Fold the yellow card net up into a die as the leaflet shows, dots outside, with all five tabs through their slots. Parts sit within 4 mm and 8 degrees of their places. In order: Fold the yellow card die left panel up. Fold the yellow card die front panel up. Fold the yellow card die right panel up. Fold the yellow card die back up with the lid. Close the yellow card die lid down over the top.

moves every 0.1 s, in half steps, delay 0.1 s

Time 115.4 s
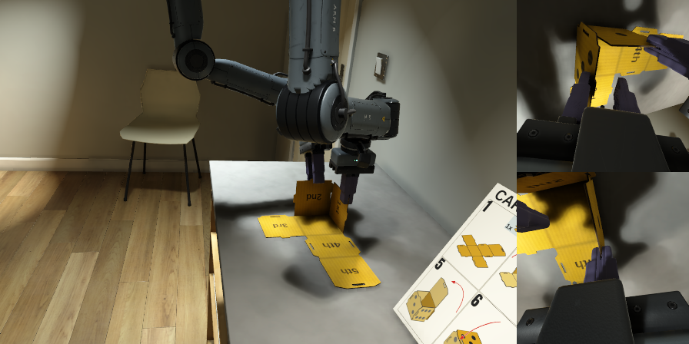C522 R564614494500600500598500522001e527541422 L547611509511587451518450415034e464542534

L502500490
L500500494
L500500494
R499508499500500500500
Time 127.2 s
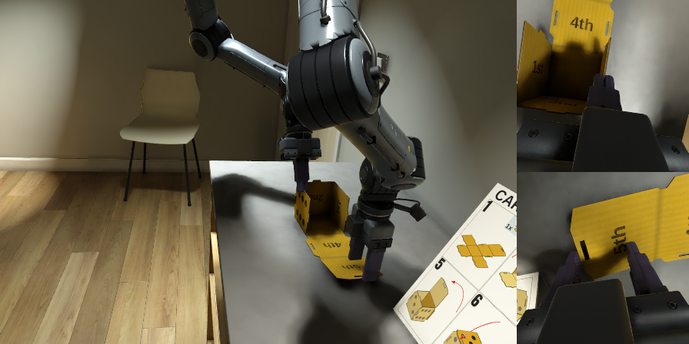C522 R566631444499600504478496597060e528523385 L538612499511585448402500478001e470533576

R499514499
R498506504
R497498508
R498486507
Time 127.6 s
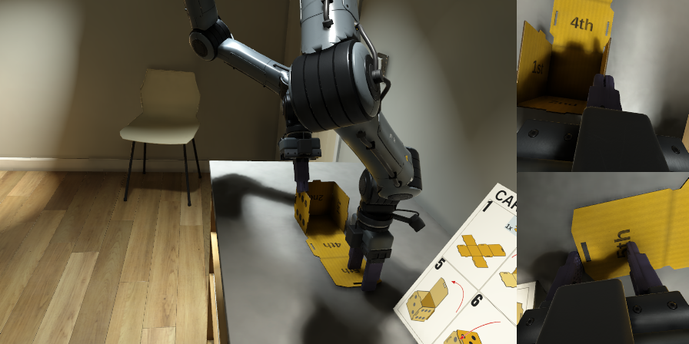C522 R566634444499600504478496598060e528524386 L538612499511585448402500478001e470533576

R498472507
R497464511
R495458515
R494456520e487498498
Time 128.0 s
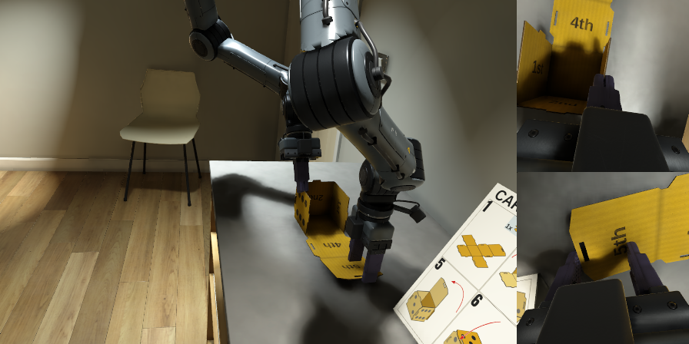C522 R566627445499600504478496598061e527522384 L538612499511585448402500478001e470533576

R492458524
R492460529
R492464532
R491474531496500507500
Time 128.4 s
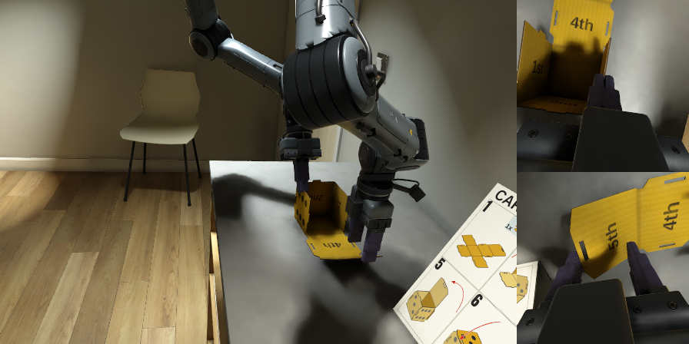C522 R564618450499600504478496598060e525523385 L538612499511585448402500478001e470533576

R491484528488500514490
R495486530491500520500e540542569
R495486532495498521472e605508539
R496488528495498524500e657474515
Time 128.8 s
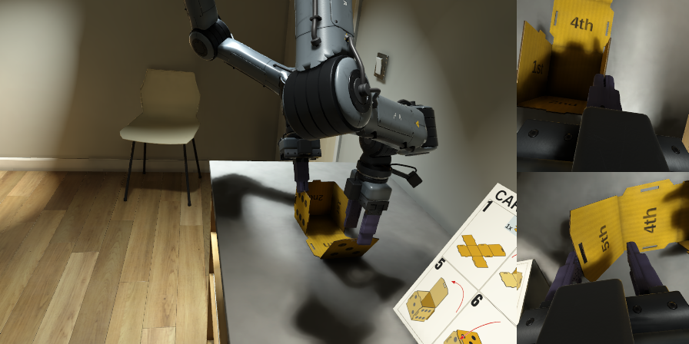C522 R563614457489599499478499598060e537529396 L538612499511585448402500478001e470533576

R497490517492500527460e652460519
R497494514494502517500e598472523
R495498518e548488518
R494500514e519496512
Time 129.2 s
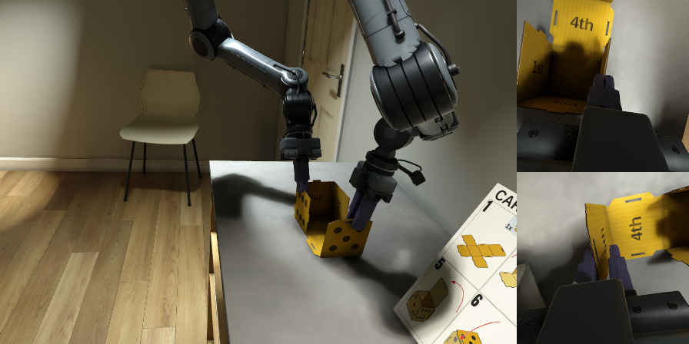C522 R562612461476597495478500598014e557524399 L538612499511585448402500478001e470533576

hold
hold
R499500499499500501485
hold
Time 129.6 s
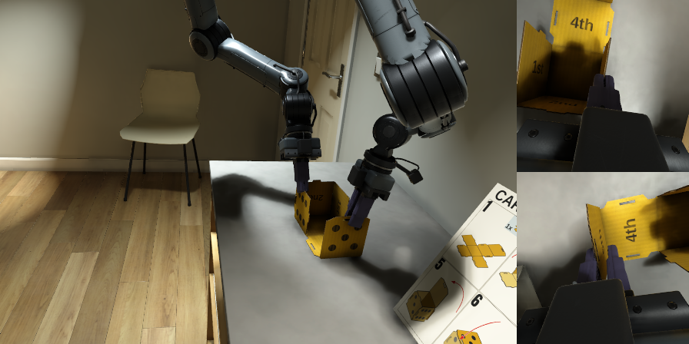C522 R562612463475597494478500598015e560523401 L538612499511585448402500478001e470533576

hold
hold
hold
R500500500
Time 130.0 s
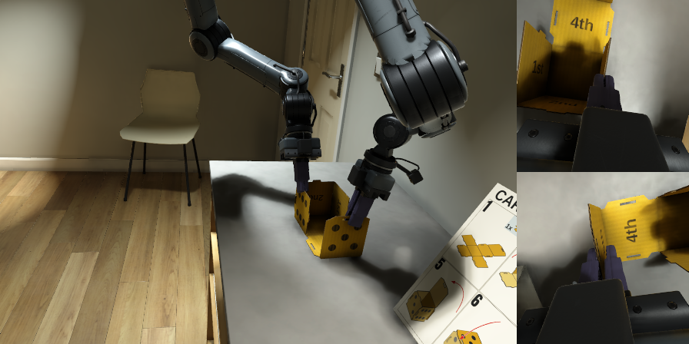C522 R561612463475597494478500598002e560524401 L538612499511585448402500478001e470533576

R500498497
R500488500500500500500
R500476500e519486494
R500464506e540472496
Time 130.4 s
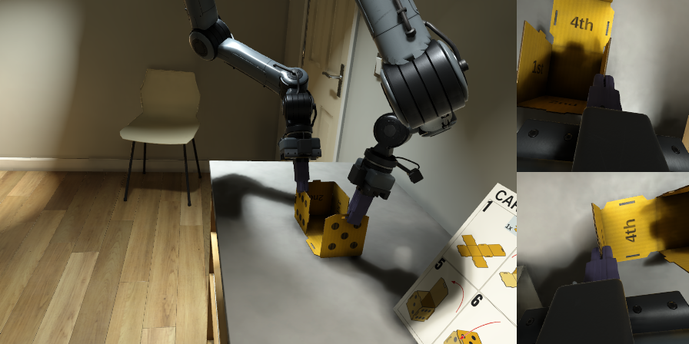C522 R561610463475597495479500598001e562522400 L538612499511585448402500478001e470533576

R498456510e552464500
R497452517e559460508
R495450524e562460516
R493452531e557464526
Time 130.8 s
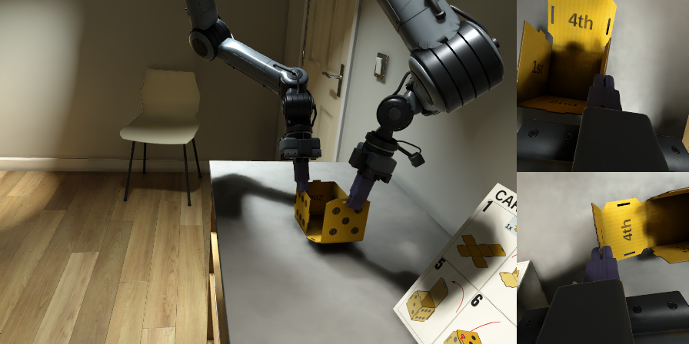C522 R561600466475597494478500598001e574514402 L538612499511585448402500478001e470533576

R490456536e554468534
R490462542e550474541
R490468545e542480548
R490474548e534486551
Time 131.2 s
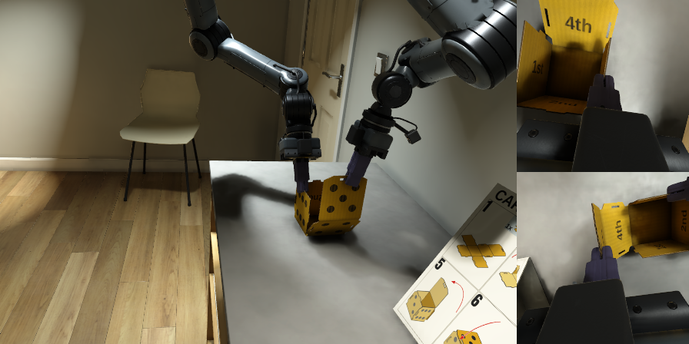C522 R559591475475597494479500598001e585508411 L538612499511585448402500478001e470533576

R490482548e528488550
R490488545e523492547
R490494539e518492543
R493498531e516492534
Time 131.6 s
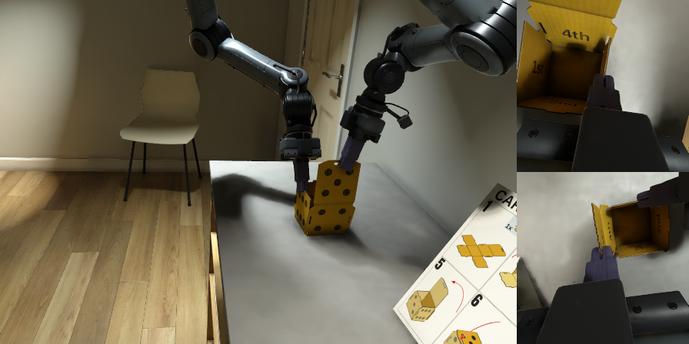C522 R557588485475597494478501598001e591506422 L538612499511585448402500478001e470533576

R495500524e511494526 L497508500500500500517
R498504510e507494510 L497506500
R500508497e504492496
Re502494490 L497504500
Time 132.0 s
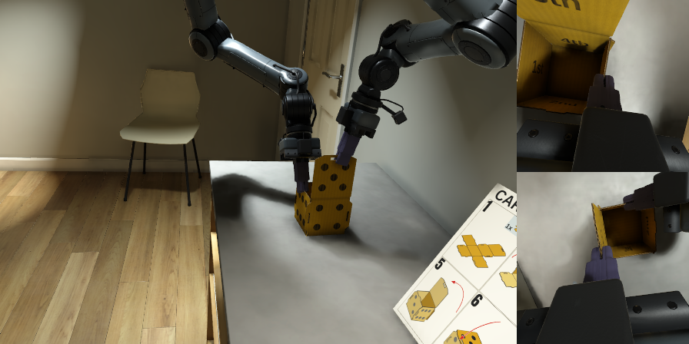C522 R556587489475596494478501598001e593504425 L538612499512585448402500478001e470533576

hold
hold
hold
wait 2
L494474514
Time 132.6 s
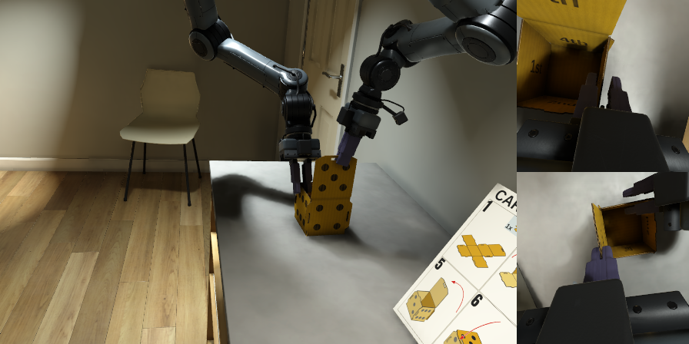C522 R556587488474596494478500598001e593503425 L537613499511585448402500478018e470533576

L489452532
R499508499 L487466553
L485496560
L487526548
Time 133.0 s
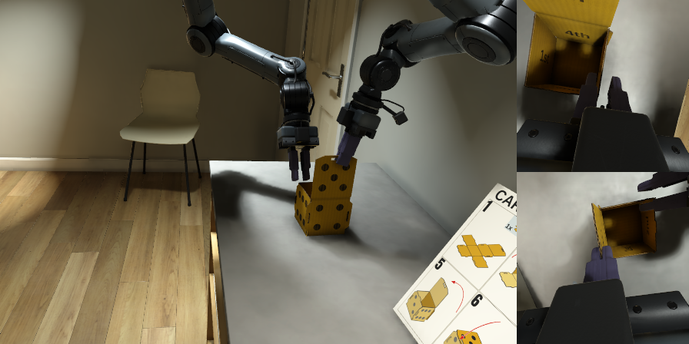C522 R556587488474596494478500598001e593503425 L535606507512585448402500478018e465530583

L493546528
L497552508
L500546497
L500526494
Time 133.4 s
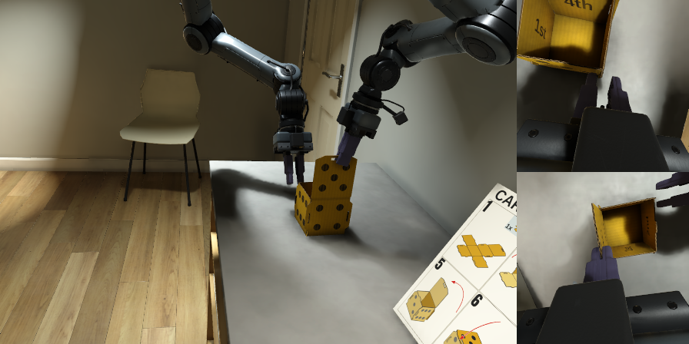C522 R556587488474596494478500598001e593503425 L534616512511585448402500478018e465531582

L499508499
hold
L499500501500500500482
hold
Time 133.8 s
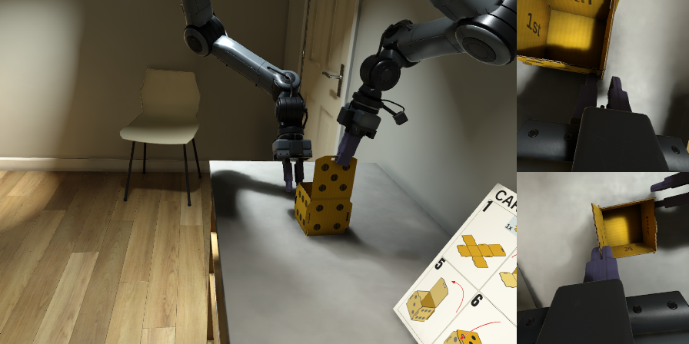C522 R556587488474596494478500598001e593503425 L534618512511585448402500478018e465531581

hold
hold
L500500500
hold
R500508497501500499535
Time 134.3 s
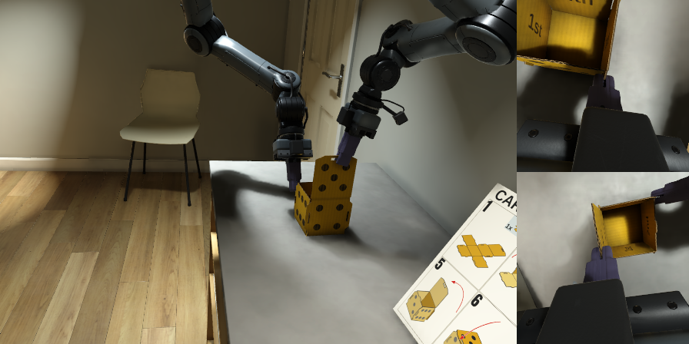C522 R556587488474596494478500598001e593503425 L534618512512585448402500478001e465531581

hold
hold
hold
hold
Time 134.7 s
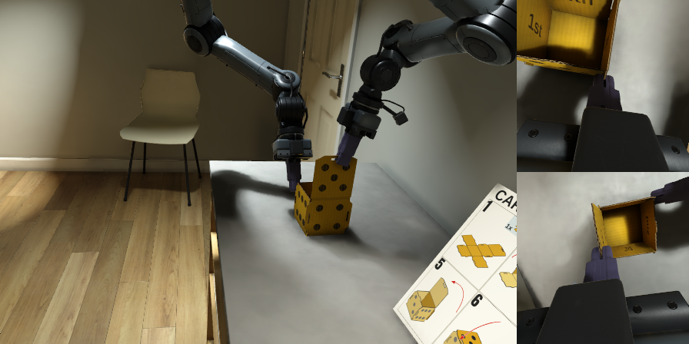C522 R556587488474596495478500598005e593503424 L534618512512585448402500478001e465531581

hold
hold
hold
R499504501
R501500518e508496526
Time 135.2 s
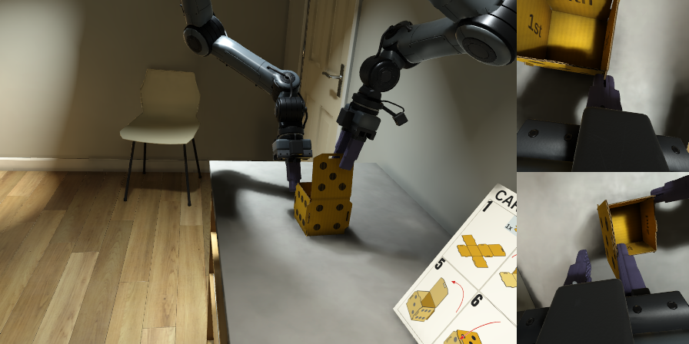C522 R556588488475597495478499598036e593504424 L534618512512585448402500478001e465531581

R504498540e517488550
R507502554e519482564
R504510560e515480571
R497522561e509484577
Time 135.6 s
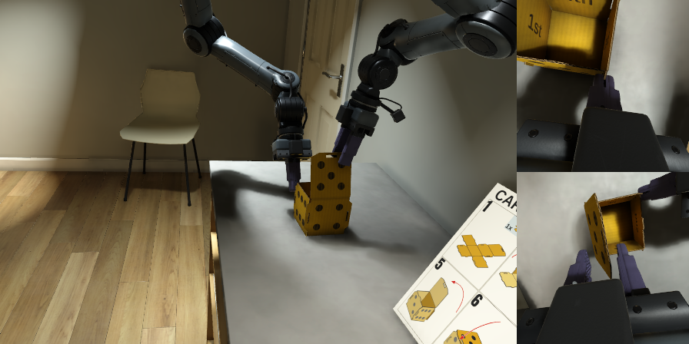C522 R557588498475597495478500598036e596500437 L534618512512584448402500478001e465531581

R491534558e502492575
R489544549e491508563
R492550541500500500500
R493550528
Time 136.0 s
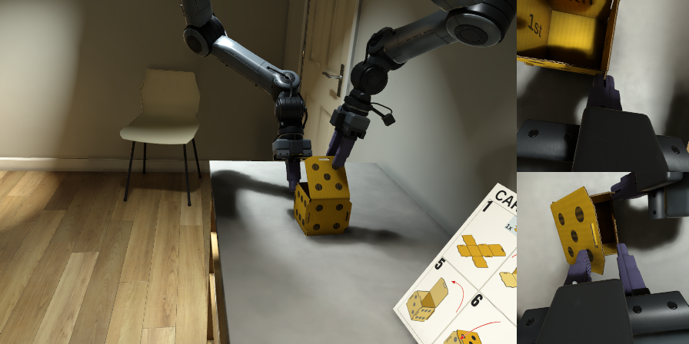C522 R555597510475597494478500598036e595501452 L534618512512584448402500478001e465531581

R495546518
R498540510
R498532504 L500500500501500501515
R499522501
